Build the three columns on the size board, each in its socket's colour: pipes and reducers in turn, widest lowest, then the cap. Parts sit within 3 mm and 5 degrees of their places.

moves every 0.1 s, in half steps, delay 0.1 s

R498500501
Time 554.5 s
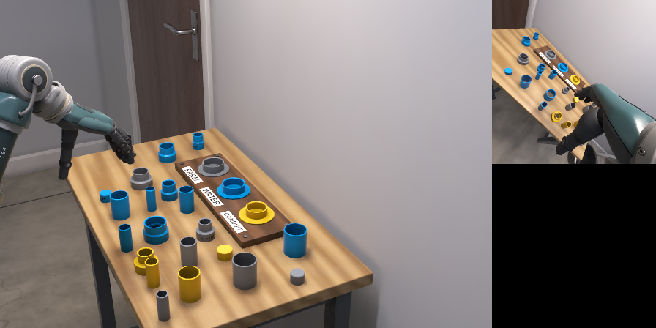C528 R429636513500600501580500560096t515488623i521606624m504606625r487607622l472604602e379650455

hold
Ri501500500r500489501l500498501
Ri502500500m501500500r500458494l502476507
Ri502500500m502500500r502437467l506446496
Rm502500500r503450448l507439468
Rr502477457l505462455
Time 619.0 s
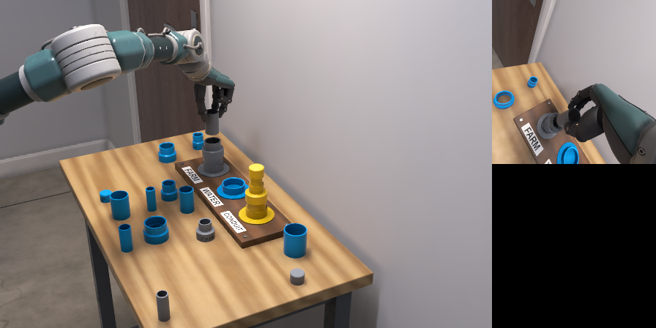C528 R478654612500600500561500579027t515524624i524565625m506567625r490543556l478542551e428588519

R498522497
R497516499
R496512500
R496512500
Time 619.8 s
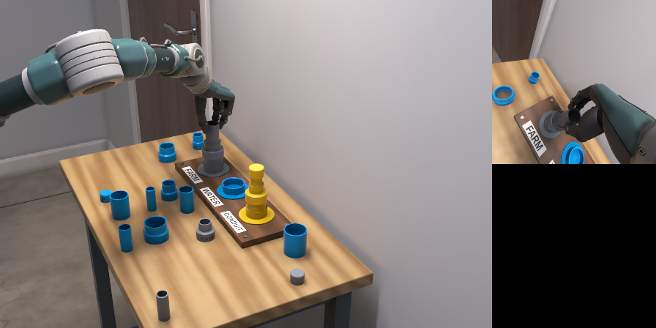C528 R478661612500600500561500579027t515524624i524565625m506567625r490543556l478542551e430590520

R496510500
hold
hold
Rt500510498i499495499m500496499
Rt500503500i500498500m500499500
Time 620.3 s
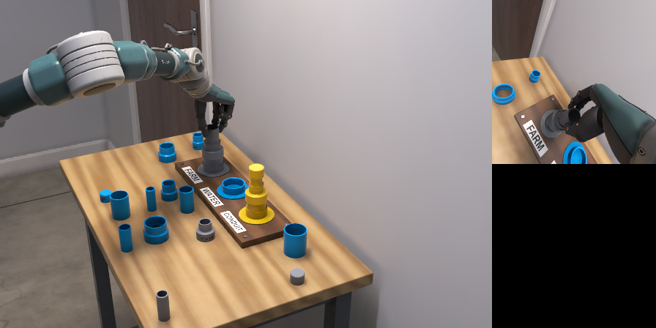C528 R478663612500600500561500579027t515524624i524565625m506567625r490543556l478542551e430591520

Rt500499500i500501500m500501500
Rt500499500i500501500m500501500
R497498499t500499500i500502500m500502500
Rt500498500i500502500m500502500
Rt500495500i500507500m500506500r500499501l500499501
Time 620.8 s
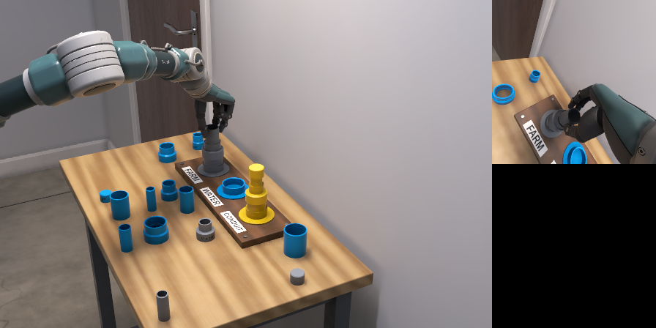C528 R478663612500600500561500579031t515522625i524567626m506568626r490543556l478542551e430591520

R497498502t500492500i500510500m500509500r500499502l500500503
Rt500494500r500498506l500499503
Rt500497500i499505500m501504500r500499504l501498506
Rr500499506
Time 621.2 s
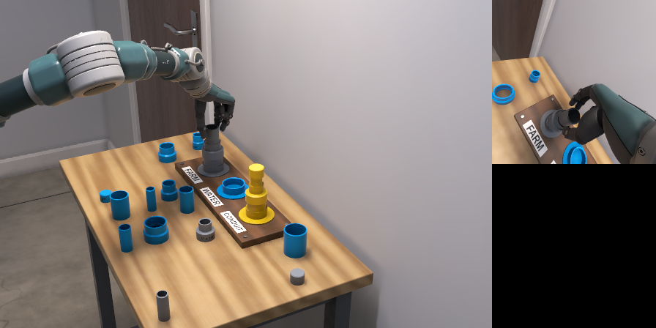C528 R478663612500600500561500579046t515516625i524577626m506577626r490542558l478541553e430591520

Rr500499505l500500503
Rl500500502
Rr500500502
hold
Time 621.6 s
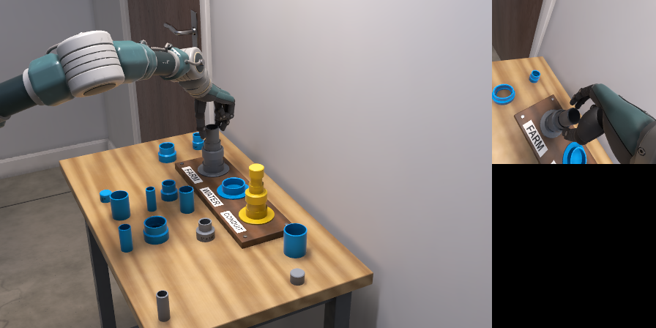C528 R478663612500600500561500579048t515515625i523578626m507578626r490540565l478539559e430591520

Rl501500501
R496484500t500499500i500501500m500502500
R496458500
R496444480
R496454443
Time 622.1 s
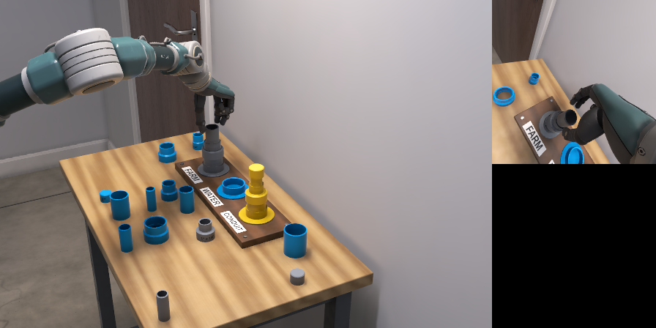C528 R478658612500600500561500579050t515514625i523579626m507580626r490540566l479539560e429589520

R495480412
R494506398e491524405
R494526398
R494536398
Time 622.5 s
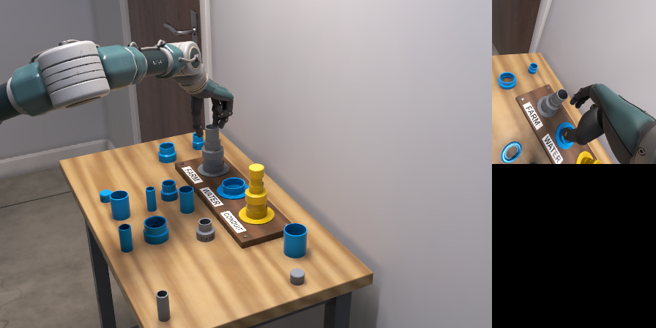C528 R478655593500600500562500579050t515514625i523579626m507580626r490540566l479539560e427590504

R492538399
R492538399
R494538398
R495538400500498500500
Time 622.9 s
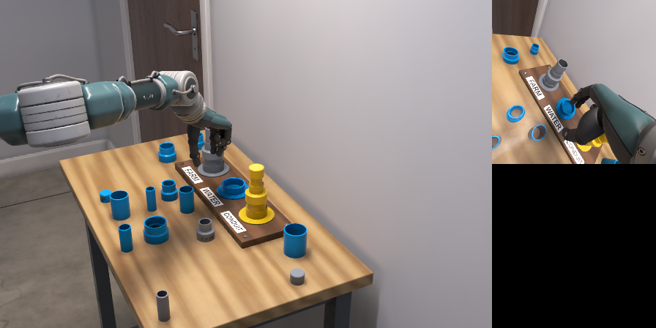C528 R477664572500600500562500579050t515514625i523579626m507580626r490540566l479539560e422598484

R495536400
R493538401
R495534412
R494526432
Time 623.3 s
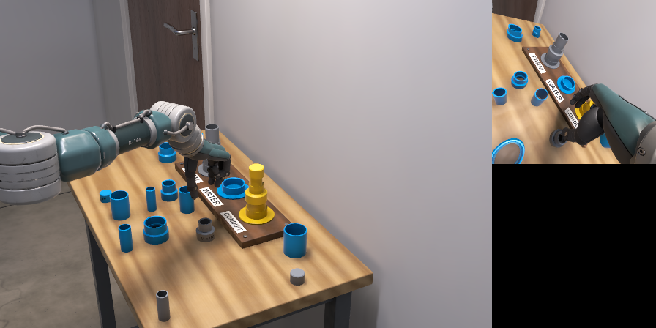C528 R477672550500600500561500579050t515514625i523579626m507580626r490540566l479539560e414612468

R497514458
R497506481
R498500497499500498500
hold
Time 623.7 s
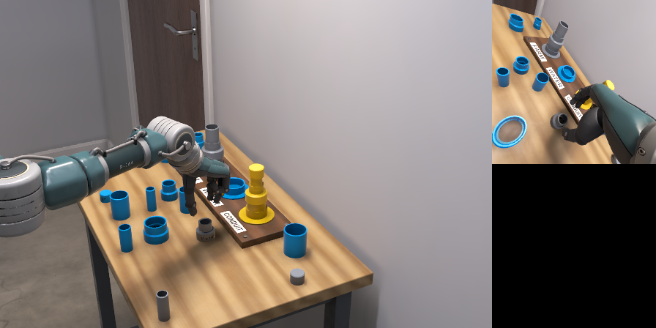C528 R476675543500600500561500579050t515514625i523579626m507580626r490540566l479539560e408622461

hold
R498524501t500506500i500494500m500494500
R498548501t500512500i500489500m500488500
R496558500t500512500i500487500m500487500
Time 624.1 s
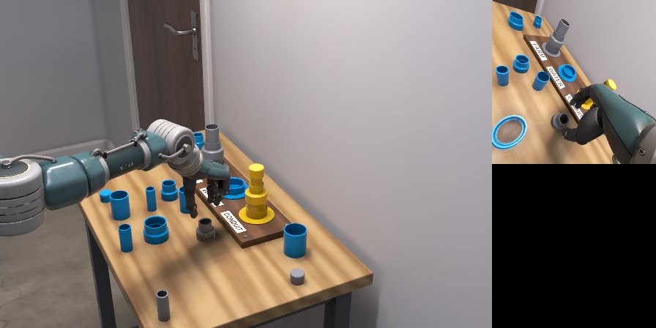C528 R477678543500600500561500579045t515517625i523576626m507577626r490540566l479539560e408621461

R496548500t500511500i500494500
R497530502t500504500i500494500m500494500
R498510501t500500499i500498499m500498499
Rt501510497i499493498m499494497r500500499l500500499
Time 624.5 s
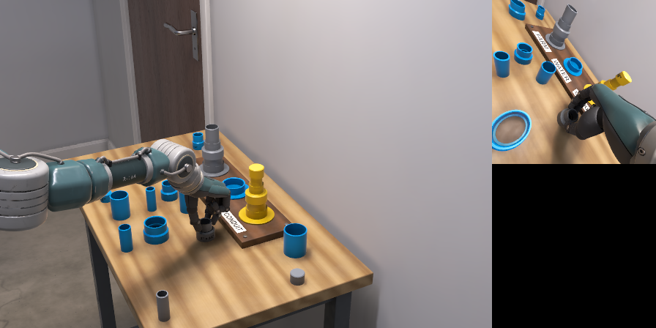C528 R477687543500600500561500579024t515527625i524566626m507566626r490540566l479539560e410620463

R497498499t502521493i499490497m499490496r500500497l500500497
Rt503525492i499489497m499489496l501500497
Rt502524492i499488497m500489496r500500497
Ri498488496m500488495r500500497l501501498
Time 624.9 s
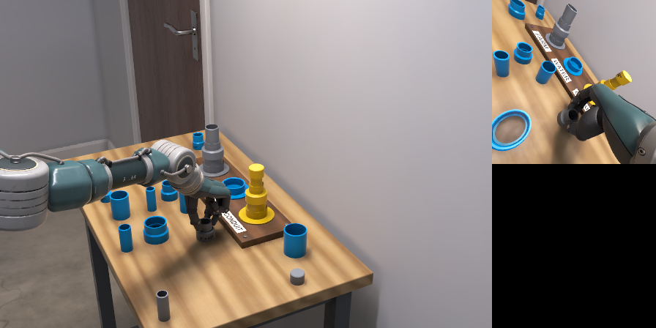C528 R477687543500600500561500579020t516529624i524564625m506564625r490540563l479539557e410620463

Rt501521493m500489496l500500498
Rt501517495i498491497m500491497r500500497l500500498
Rt500512497i499494499m500494498l500500498
R497494502t500510497i499495499m500495498r500501497l500501498
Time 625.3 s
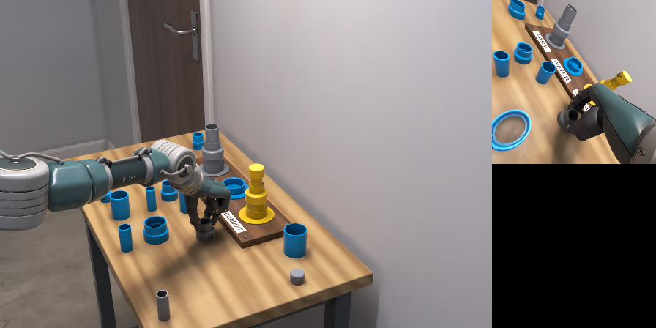C528 R477687543500600500561500579021t515529624i524564625m506564625r490540560l479540554e410620463

R497468504t500509498l500501498
R499440510t500509498r500501498l500501498
R498420533i499495499m500496499r500501498
R497416561l500501499e527446533
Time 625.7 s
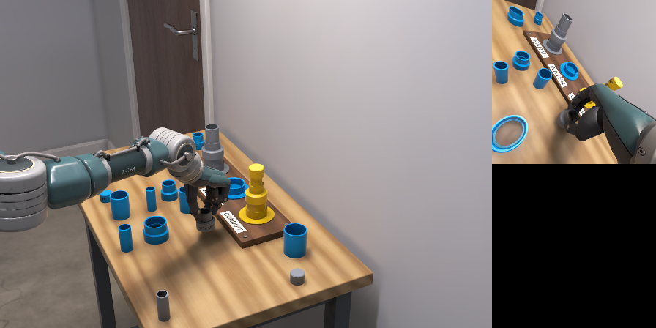C528 R477679544500600500561500579022t515528624i524564626m506564625r490541557l478541552e409620462

R499420585i499496499r500501499e538428552
R499432594t500509498r500502499e539424563
R500436596e541430573
R500438598t500508498
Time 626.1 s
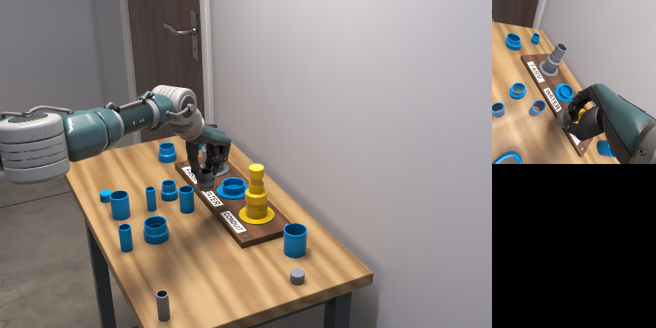C528 R477663562500600500561500579022t515528624i524565626m506565626r490543556l478542551e416607472

R500440598500500500500
R501442600
R500450603
R500458607
